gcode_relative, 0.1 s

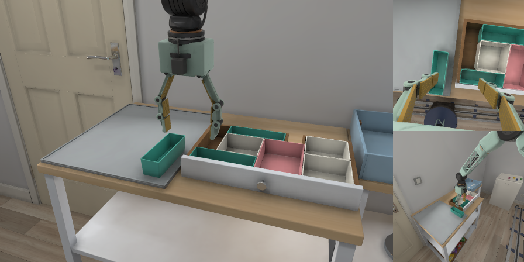R 880 -152 129, 1 -1 -100, -2 -100 1, 129. Base. Camera 147 -441 493, 85 31 -43, 34 -94 -1

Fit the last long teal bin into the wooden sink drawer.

G91 G1 X0.3 Y18.7 Z-0.3 A-0.3 B-0.3 C-0.4 S88.7
